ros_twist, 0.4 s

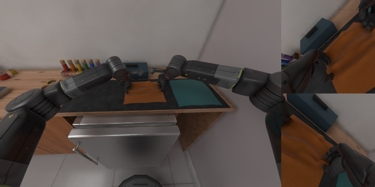R 618 -135 20, -7 0 -100, 100 7 -7, 18, tips 16 28 124, 24 61 125, 6 62 125, -10 40 64, -21 40 58. L 603 80 22, -7 1 -100, -99 8 7, 35, tips 15 -22 124, 24 -72 125, 6 -72 125, -10 -40 66, -21 -39 59. Base. Head 0 36. Camera 148 0 414, 73 0 -68, 0 -100 0

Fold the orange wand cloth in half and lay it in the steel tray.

right_twist: {linear: {x: -0.016, y: 0.000, z: -0.001}, angular: {x: 0.00, y: 0.00, z: 0.00}}
right_gripper: {position: 0.017}
right_thumb: {thumb_x: 0.000, thumb_y: 0.000, thumb_z: 0.000}
right_index: {index_x: 0.000, index_y: 0.000, index_z: 0.000}
right_middle: {middle_x: 0.000, middle_y: 0.000, middle_z: 0.000}
right_ring: {ring_x: 0.000, ring_y: 0.000, ring_z: 0.000}
right_little: {little_x: 0.000, little_y: 0.000, little_z: 0.000}
left_twist: {linear: {x: -0.016, y: 0.001, z: 0.000}, angular: {x: 0.00, y: 0.00, z: 0.00}}
left_gripper: {position: 0.035}
left_thumb: {thumb_x: 0.000, thumb_y: 0.000, thumb_z: 0.000}
left_index: {index_x: 0.000, index_y: 0.000, index_z: 0.000}
left_middle: {middle_x: 0.000, middle_y: 0.000, middle_z: 0.000}
left_ring: {ring_x: 0.000, ring_y: 0.000, ring_z: 0.000}
left_little: {little_x: 0.000, little_y: 0.000, little_z: 0.000}
cmd_vel: {linear: {x: 0.000, y: 0.000}, angular: {z: 0.000}}
head: {pan: 0.00, tilt: 0.00}
